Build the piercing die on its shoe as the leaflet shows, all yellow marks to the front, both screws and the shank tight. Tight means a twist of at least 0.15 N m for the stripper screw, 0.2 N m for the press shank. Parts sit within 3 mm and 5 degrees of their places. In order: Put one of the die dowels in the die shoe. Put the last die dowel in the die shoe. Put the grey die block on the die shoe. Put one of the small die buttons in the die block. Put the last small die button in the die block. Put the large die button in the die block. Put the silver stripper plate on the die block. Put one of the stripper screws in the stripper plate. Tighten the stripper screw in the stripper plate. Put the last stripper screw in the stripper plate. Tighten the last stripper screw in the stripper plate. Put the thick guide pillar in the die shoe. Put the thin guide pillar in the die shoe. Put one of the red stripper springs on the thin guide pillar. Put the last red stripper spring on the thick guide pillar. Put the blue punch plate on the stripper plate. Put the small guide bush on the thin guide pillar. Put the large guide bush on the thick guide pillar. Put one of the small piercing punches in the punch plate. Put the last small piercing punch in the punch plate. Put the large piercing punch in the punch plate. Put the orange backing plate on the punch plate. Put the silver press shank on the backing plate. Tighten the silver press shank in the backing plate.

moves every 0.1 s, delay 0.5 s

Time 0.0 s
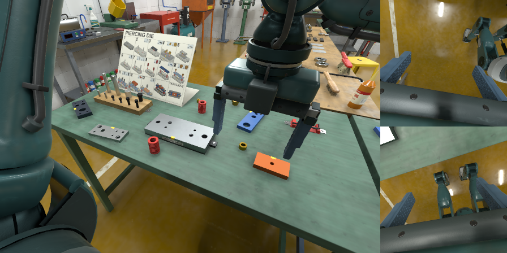C539 R525552305499600500586500449110e586511265 L394527297500600499586500449110e468480306 E530539

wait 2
L500500499
L499499498499501501500e500503504
L498499497497502502500e500505508
L498498496496503502500e499507509
L498498495496504502500e499509511
L498497494495505502500e499511513
L498495492494506503500e498513515
L497494491493506504500e498515517
L498493491492507504500e497518519
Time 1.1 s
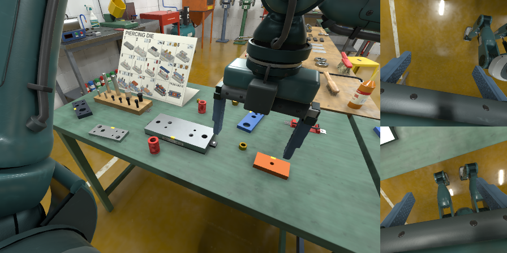C539 R524553305499600500586500449110e586511265 L394527296498600497585500448110e468482308 E530539

L499491491490508504500e497520520
L500489490489509504500e496523521
L501487490488509504500e494526521
L502485491487509504500e493529521
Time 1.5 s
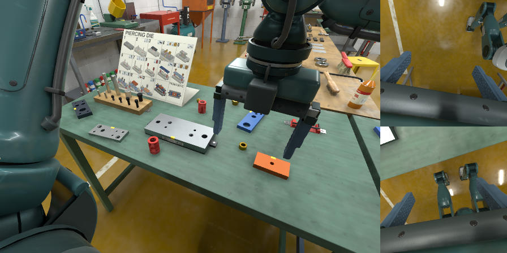C539 R524552305499600500586500449110e586511265 L392525293493599489581499441110e468487315 E530539

L504482492485510504500e492531521
L507481493483511504500e492535521
L509479495482511504500e489538520
L512477498481511503500e488538517
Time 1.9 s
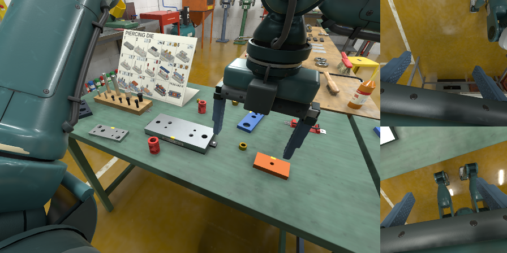C539 R524553305499600500586500449110e586511265 L392520289485596476573494432110e466498324 E530539

L516477500479511502500e486540515
L520476504477511502500e484543513
L523477508475510501500e481545510
L526478512473509500500e480546507
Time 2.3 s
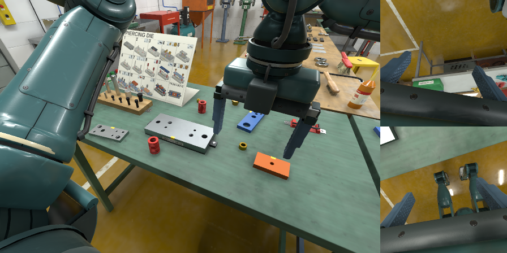C539 R524552305499600500586500449110e586511265 L394512285473586457562481424110e462513333 E530539

L530481517472508499500e477543503
L533485521471507498500e475544499
L536490525470505498500e474543496
L538495528469503497500e473539493
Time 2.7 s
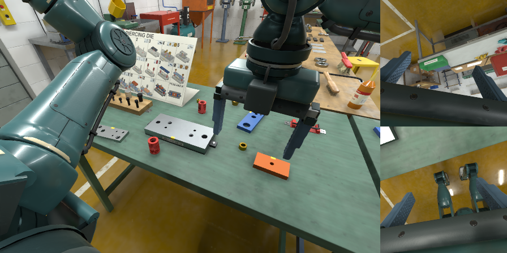C539 R524553305499600500586500449110e586511265 L402502286461567437550458424110e456532339 E530539

L540502531467501496500e470539489
L540508533466498497500e467536485
L541515536466495500500e465533482
L545520541467491509500e463526480
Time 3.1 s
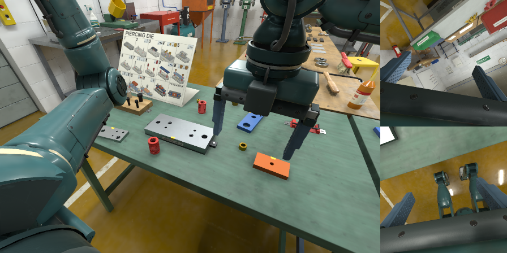C539 R524553305499600500586500449110e586512265 L416494294453535419541428444110e445552339 E530539

L552524544470488528500e457517477
L554527538479486546500e451503476
L546526520491485552500e451486479
L535524500503484548500e454474481
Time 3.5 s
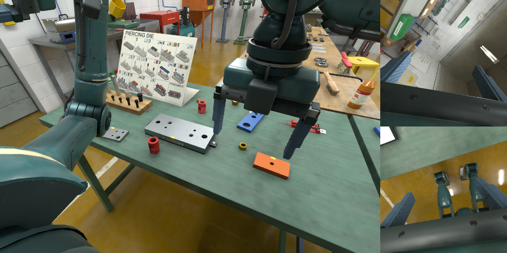C539 R524553305499600500586500449110e586511265 L434496308453492412538409487110e431567333 E530539

L531529487514482542500e459466482
L528539484523482533500e471470486
L522546486529484522500e482476491
L516548491532488514500e490483495
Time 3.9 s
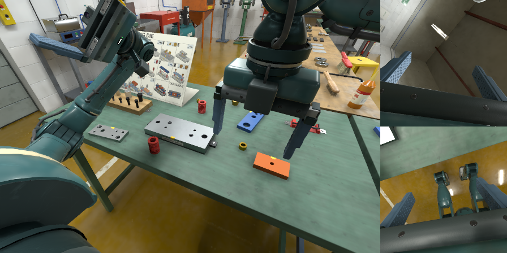C539 R524552304499600500586500449110e586511265 L456507325489444418575441530110e411569323 E530539

L511548497533492510500e494487497
L506547503533495509500e496486499
L500545509532497509500e495487498
L495543514531498508500
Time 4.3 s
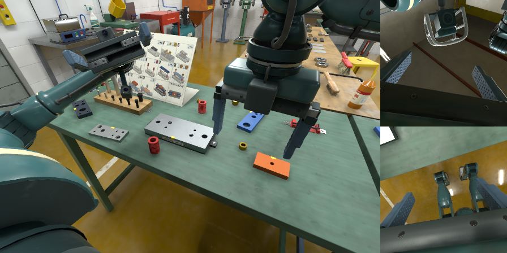C539 R525552305499600500586500449110e586511265 L469522320538473411588480544110e398557317 E530539

L491539517530499508500
L488535520529501509500e496491497
L485531523527501510500e497492497
L483527525525502510500e495492496
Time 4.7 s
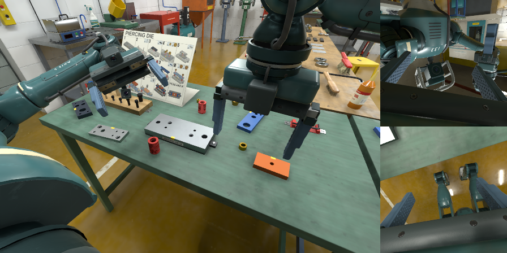C539 R525553305499600499586500449110e586511265 L473543319548523415586471541110e395551316 E530539

L481523525523502510500
L479518525522502510500
L478514525520503510500
L479510524518503510500
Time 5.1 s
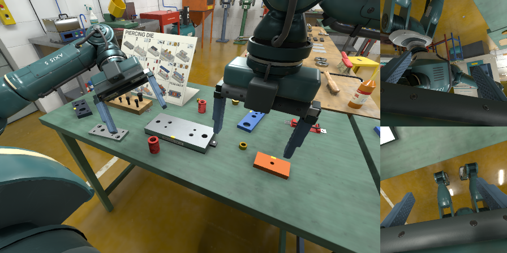C539 R524552305499600500586500449110e586511265 L469559327543563435590467527110e393548314 E530539

L479508522516503510500
L480505520514502509500
L481503519513502508500
L483502517511502508500e497495498
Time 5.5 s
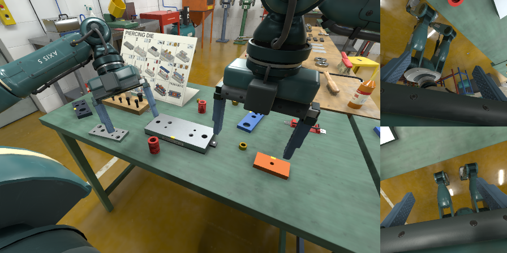C539 R524552305499600499586500449110e586511265 L460569338530587460596474513110e392545312 E530539

L485500514509502508500e498495498
L486499512508502507500
L488500510507501505500
L491499508506501504500
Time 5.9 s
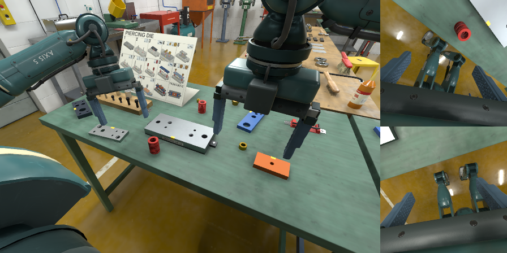C539 R524552305499600500586500449110e586511265 L451572348515597481599485505110e390544311 E530539

L493499505504501503500
L495499504502500502500
L498500502501500501500
hold
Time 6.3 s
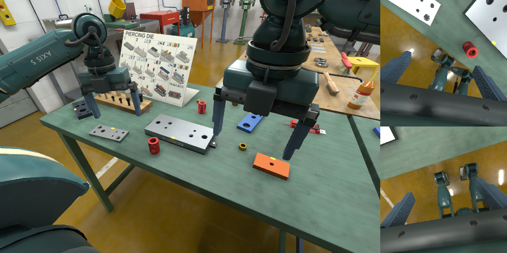C539 R524553305499600500586500449110e586511265 L445573354504600494600496500110e389543310 E530539

L500500500
hold
hold
hold
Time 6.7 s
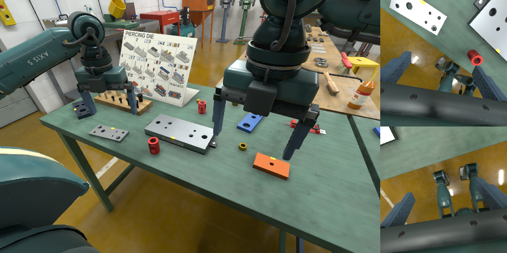C539 R525553305499600500586500449110e586511265 L442572357500600500600500499110e389543310 E530539

B503503500
B506508501
B510513502
B514518502
B517521503
B520525503
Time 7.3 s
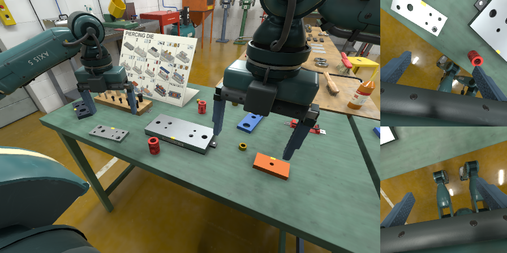C539 R524553305499600500586500449110e586511265 L442572357500600500600500499110e389543310 E530539

B522528504
B524531504
B526533504
B528535504
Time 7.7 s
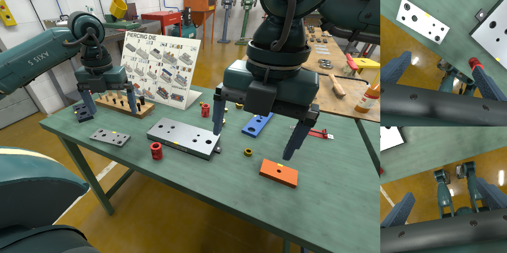C539 R524553305499600500586500449110e586511265 L442572357500600500600500499110e389543310 E530539

B529536505
B529537505
B529537505
B528536505
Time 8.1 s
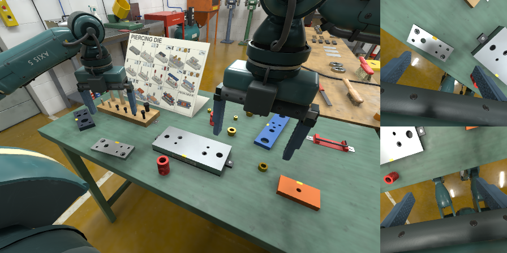C539 R525553305499600500586500449110e586511265 L442572357500600500600500499110e389543310 E530539

B527535505
B526533504
B525531504
B522528504
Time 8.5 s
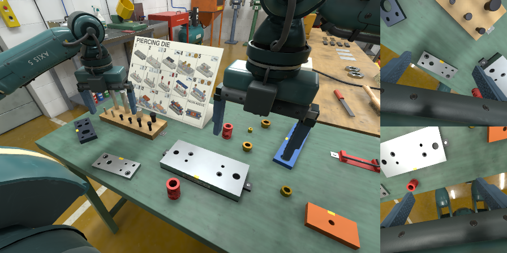C539 R525553305499600500586500449110e586511265 L442572357500600500600500499110e389543310 E530539

B520525503
B517521502
B513517502
B510513502
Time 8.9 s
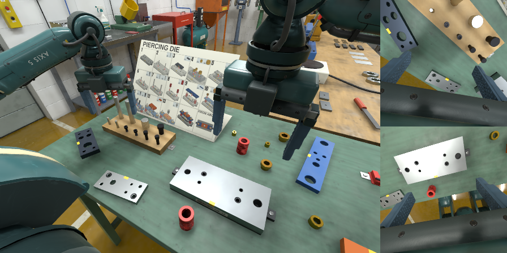C539 R525553305499600499586500449110e587511265 L442572357500600500600500499110e389543309 E530539

B507508501
B503504500
hold
hold
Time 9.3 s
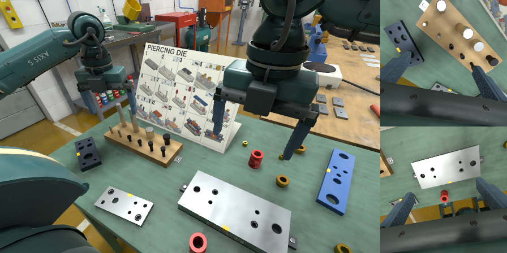C539 R524553304499600499586500449110e586511264 L442573357500600500600500499110e389543309 E530539

hold
hold
E498505
E490522
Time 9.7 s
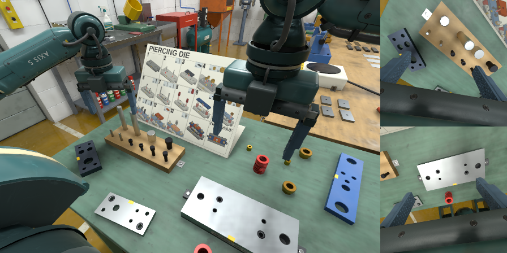C539 R524553305499600499586500449110e586511265 L442572357500600500600500499110e389543310 E530539

E481544
E476554
E481545
hold
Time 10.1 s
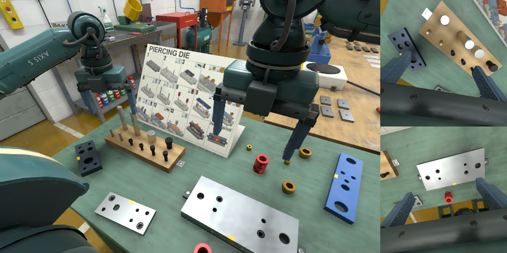C539 R524553305499600500586500449110e586511265 L442572357500600500600500499110e389543309 E530539

hold
hold
hold
hold
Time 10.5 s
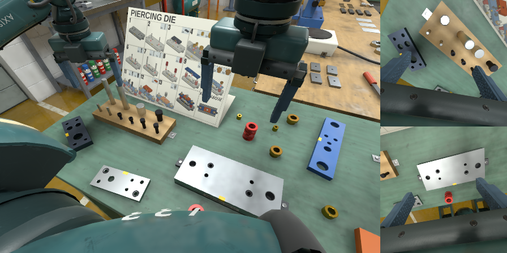C549 R519549308499600499590500455110e583508273 L432569354500600500600500507110e383539303 E525549

hold
R507494497 L498506502500503500500
R516488493 L495514503500508500500
R528489487 L495525503500513500500
R538495483 L497532502500515500460
R543500481 L499529501500513500460
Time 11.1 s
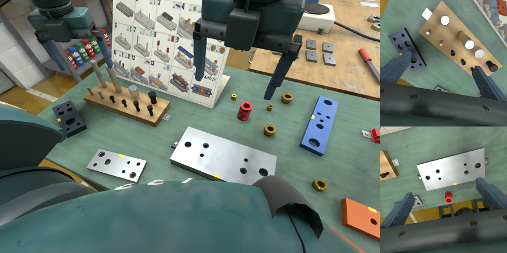C552 R517548310499600499591500458110e582506276 L429568353500600500600500509110e382538301 E524552

R544502480 L500521500501508500460
R544504479e536508470 L500511500501504500460
R544506480e534509467 L500504500500501500460
R545507480e532506462 L500500500500500500460
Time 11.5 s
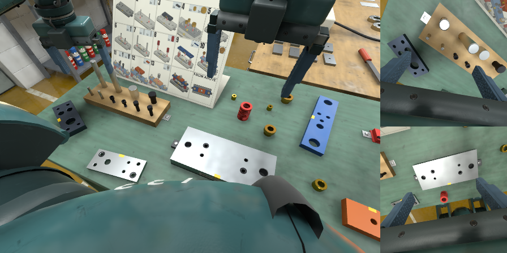C552 R526544305499600500591500458110e593506270 L428576354500600500600500495110e380537298 E524552

R545507480e529504458 L500499500500500500460
R544507480e526507458 L500499500500500500463
R544508480 L500500500
R543510481
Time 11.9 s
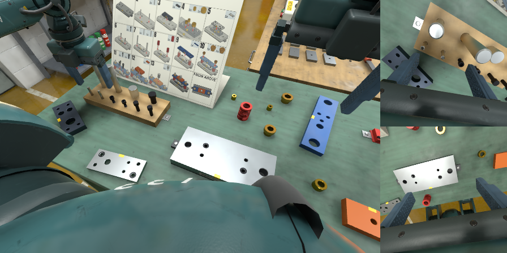C552 R545546296499600500591501458110e609510256 L427584354500600500599500484074e379537297 E524552

R543511481500500499500
R542513482
R539516483
R528517487
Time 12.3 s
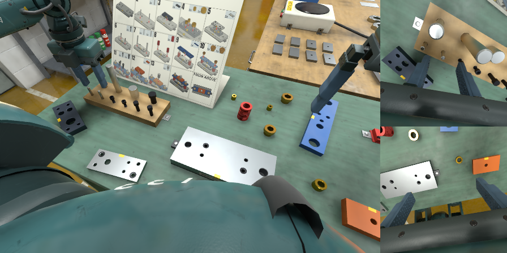C552 R565549287499600500591501458110e621515237 L427584354500600500599500484038e379537297 E524552

R516516492
R507509497
R502503500
hold
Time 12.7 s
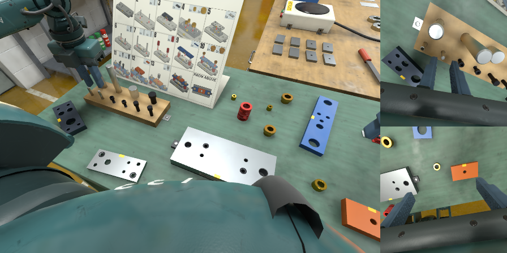C552 R584555278500600500591501458110e627523219 L427584354500600500599500484024e379537297 E524552

hold
L500506500
L500511500
L499515499
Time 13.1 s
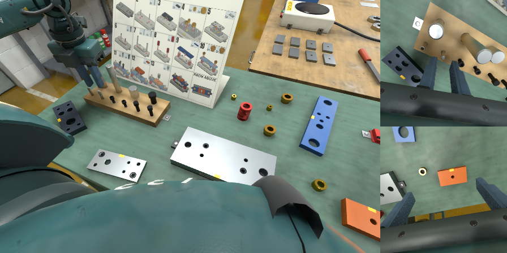C552 R590560275500600500591500458110e628526214 L427584354500600500599500484024e379537297 E524552

L499516499
L500514500
L500510500
L500505500
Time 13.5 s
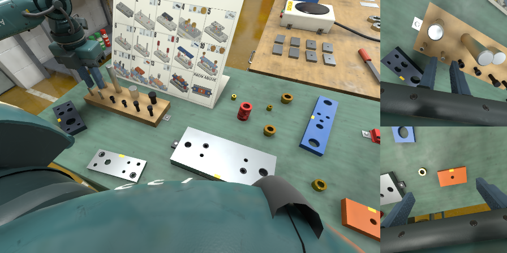C552 R590560275500600500591500458110e628526215 L427586354500600500599500484024e379537297 E524552

hold
hold
L500500500500499501476
hold
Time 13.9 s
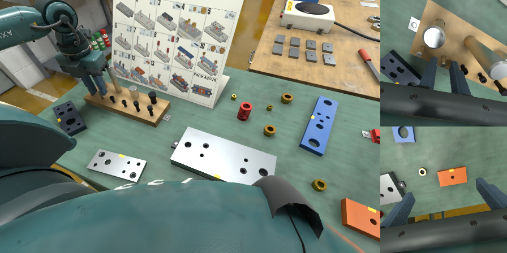C552 R590560275500600500591500458110e628526215 L427592354500600500599500484024e379537297 E524552

L500500500500500500500
hold
hold
hold
hold
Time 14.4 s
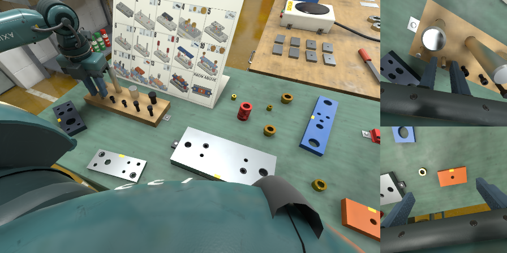C552 R590560275500600500591500458110e628526215 L427593354500600500599500485017e379537297 E524552

hold
L500490500
L501479500
L506470497
L513466493
L525470487
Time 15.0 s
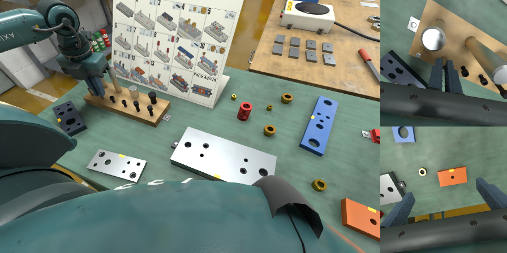C552 R590560275500600500591500458110e628526215 L427593354500600500599500485006e379537297 E524552

L537479481
L543488478
L545495476
L545499475
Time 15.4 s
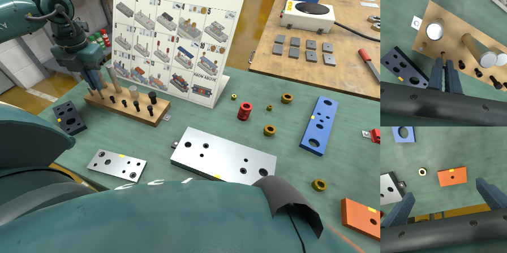C552 R590560275500600500591500458110e628526215 L429582353500600500599500485006e380537298 E524552

L545501476e523509526
L545501476e526501527
Re499497499 L546501475e529494527
L546501475e532488527
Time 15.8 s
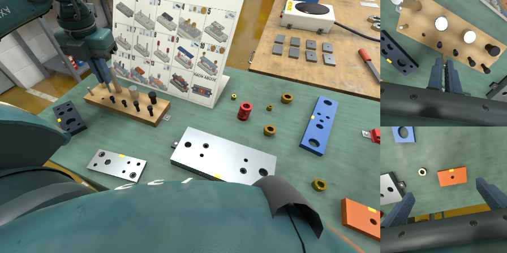C552 R590560275500600500591500458110e628526215 L445574345499600500599501485006e386543307 E524552

L545501476500500499500e533485525
L545501476e537486524
L546501476e543485524
L546501476e548488520
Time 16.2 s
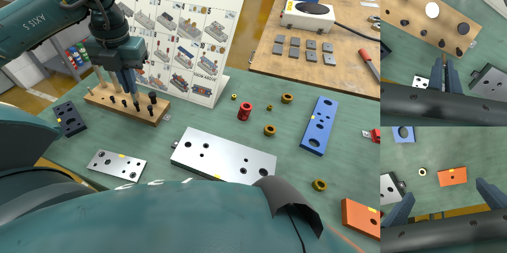C552 R590560275500600500591500458110e628526215 L465574334499600500599501485006e398544320 E524552

L545501476500500500500e551493518
L545501476e555495514
L545501476
L546502476
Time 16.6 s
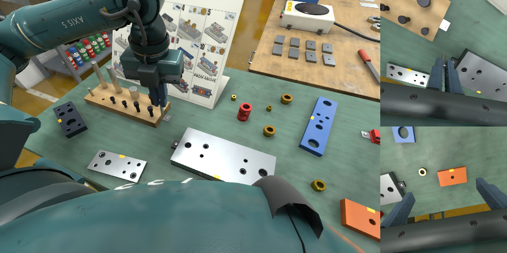C552 R590561275500600500591500458110e628526214 L485576322500600500599500485006e416538331 E524552

L545503476
L544507476
L541510478
L529515485
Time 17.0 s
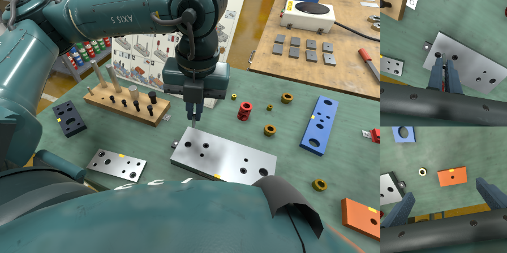C552 R590560275500600500591500458110e628525214 L503575313499600500599501485006e434535336 E524552

L517517491
L507511496500500499500
hold
hold
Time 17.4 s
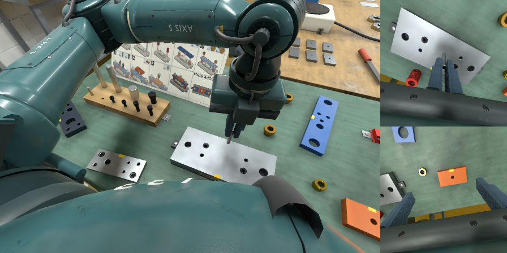C552 R590560275500600500591500458110e628525214 L525578301499600500599501485006e463535336 E524552

hold
L500501500
L501503501
L501505501
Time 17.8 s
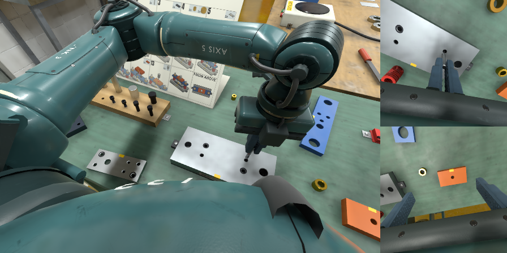C552 R590560275500600500591500458110e628525214 L532583297500600500599500485006e468537334 E524552

L500506500
L500505500
L500505500
L500505500
L500505500
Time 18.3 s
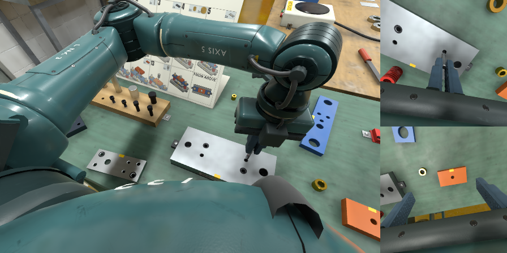C552 R590560275500600500591500458110e628525214 L532584297500600500599500485006e468538334 E524552

L500505500
L500505500
L500505500
L500505500
